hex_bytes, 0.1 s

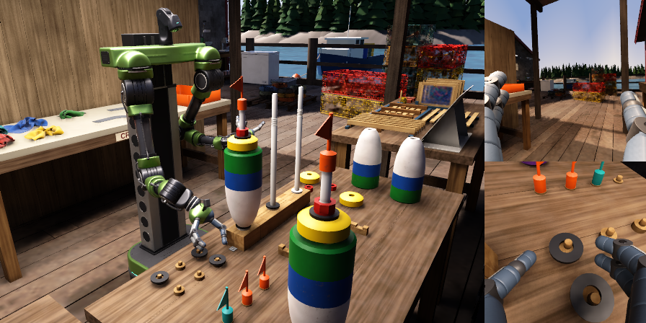R -106 669 1066, 39 53 -75, -82 -16 -55, 68, tips 0 -43 145, 12 42 146, -12 42 146. L 38 494 2044, 22 -38 90, 97 12 -19, 126, tips 0 75 145, 12 -74 147, -12 -74 147. Base. Camera 726, 0 34 94, 100 1 0

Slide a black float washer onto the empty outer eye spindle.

7E17FC89180D8017F874D800800800800800800800800800800800800800800800000800800800800800800800800800800800800
